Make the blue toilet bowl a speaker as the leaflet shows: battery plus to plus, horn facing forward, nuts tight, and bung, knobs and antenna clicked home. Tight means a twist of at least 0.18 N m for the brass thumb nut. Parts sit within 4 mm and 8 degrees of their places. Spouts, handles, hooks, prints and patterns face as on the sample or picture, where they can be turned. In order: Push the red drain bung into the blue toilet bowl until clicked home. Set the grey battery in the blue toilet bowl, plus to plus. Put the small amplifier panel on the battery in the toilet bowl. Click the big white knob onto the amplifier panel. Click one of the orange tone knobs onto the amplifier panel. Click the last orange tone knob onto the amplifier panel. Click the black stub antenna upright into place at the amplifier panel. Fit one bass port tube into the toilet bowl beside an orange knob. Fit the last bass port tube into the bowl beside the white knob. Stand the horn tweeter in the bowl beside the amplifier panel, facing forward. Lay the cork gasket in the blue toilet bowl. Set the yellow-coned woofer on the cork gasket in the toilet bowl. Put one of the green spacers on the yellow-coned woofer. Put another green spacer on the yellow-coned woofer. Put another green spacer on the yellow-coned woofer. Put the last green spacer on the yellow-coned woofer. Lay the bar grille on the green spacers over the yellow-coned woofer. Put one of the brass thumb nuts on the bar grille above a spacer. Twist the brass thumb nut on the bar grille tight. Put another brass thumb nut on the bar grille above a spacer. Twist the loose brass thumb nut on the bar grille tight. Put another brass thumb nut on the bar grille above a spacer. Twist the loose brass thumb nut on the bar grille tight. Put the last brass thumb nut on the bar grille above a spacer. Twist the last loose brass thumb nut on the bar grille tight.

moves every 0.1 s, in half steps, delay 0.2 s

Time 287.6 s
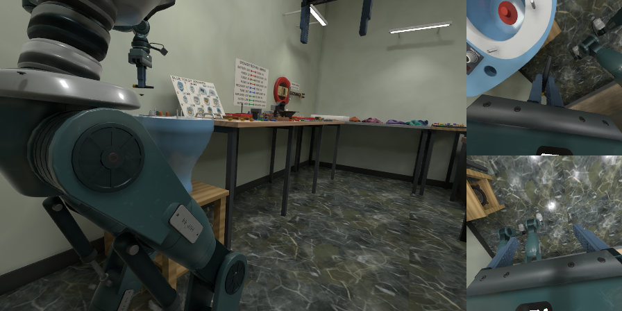C510 R552458391501600500581499442110e572435327 L408480493500600500504500400010e344421458

B555469532
B558467534
B558467534
B556469533
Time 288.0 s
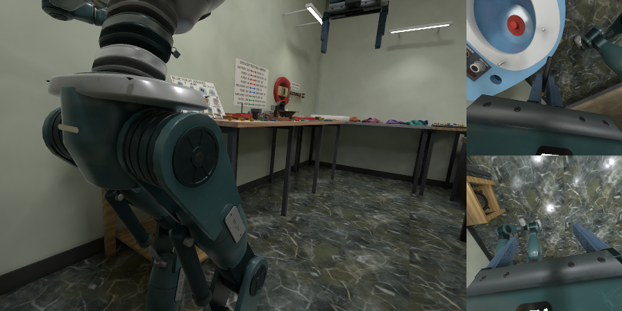C510 R572458412501600500586499450110e599435352 L419480501500600500513500401010e360421460

B553471531
B549473529
B542476525
B534480521
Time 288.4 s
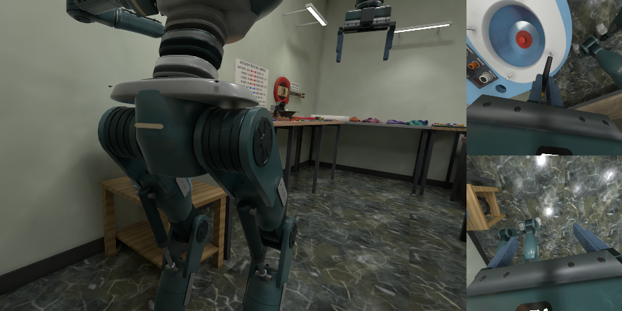C510 R594458440500600500591499459110e624435379 L432481511499600500524500403010e375421463

B525485515
B516491510
B507496504
B506498503
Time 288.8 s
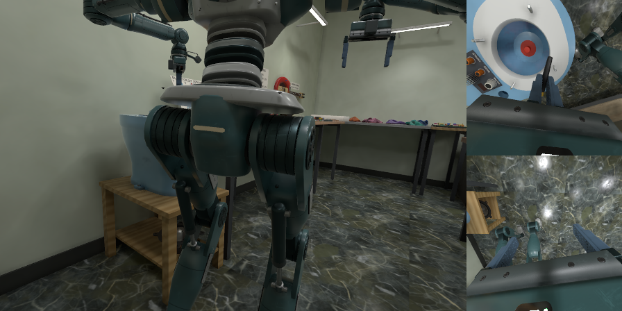C510 R602459453500600500593499464110e635435393 L437480516499600500529500404010e383421466

B512496505
B523493510
B533489514
B542486518
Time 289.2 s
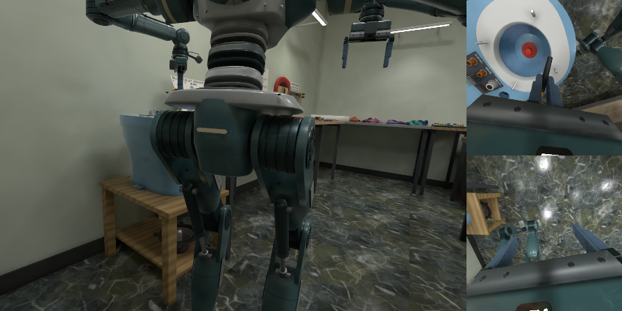C510 R604458457501600500594499465110e639435400 L438480518500600500530501405010e385421468

B549483521
B555482524
B560481526
B563480527
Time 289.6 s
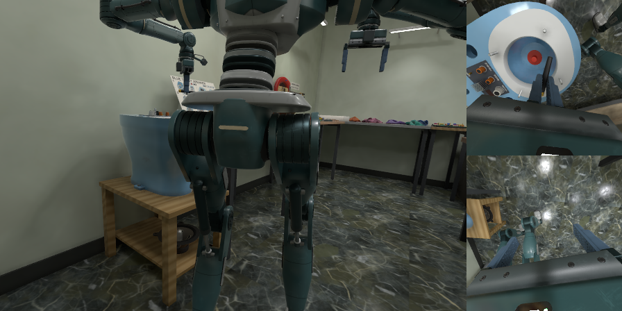C510 R613458478501600500595499470110e652435425 L444480530499600500535500406010e395421477

B565479528
B565479528
B564480528
B561481527
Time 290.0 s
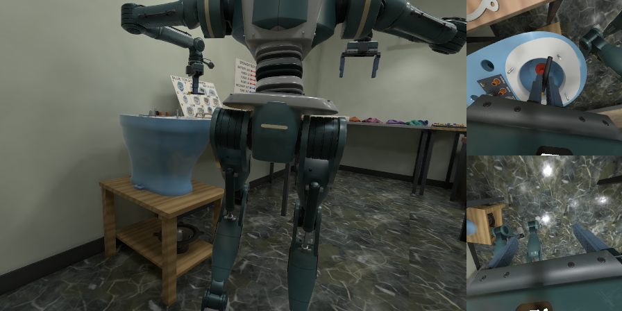C510 R626458514501600500598499479110e668435460 L453480550499600500544500410010e407421491

B557482525
B552483523
B546485520
B537488517
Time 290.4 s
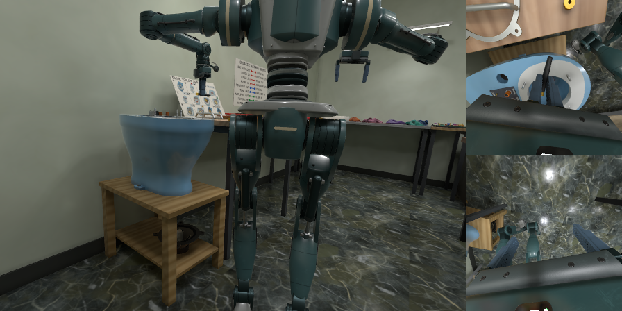C510 R632458541501600500599499486110e679435494 L457480565499600500550500413010e416421504

B529491513
B519493508
B510496504
hold
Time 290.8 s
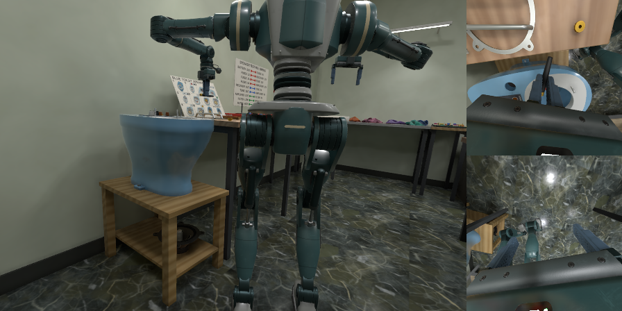C510 R635458559501600500600499491110e684435512 L459481575499600500554500416010e421421511

hold
hold
hold
L502498502
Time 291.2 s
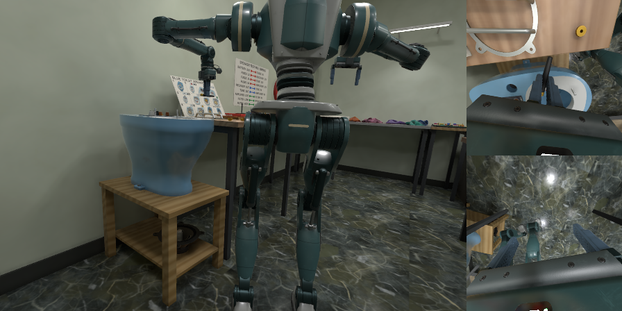C510 R636458561501600500600499491110e684435512 L460480575499600500554500416010e421421512

L509494509500504500500
L519490517500510500500
L540496535500520500500
L557500550500530500500
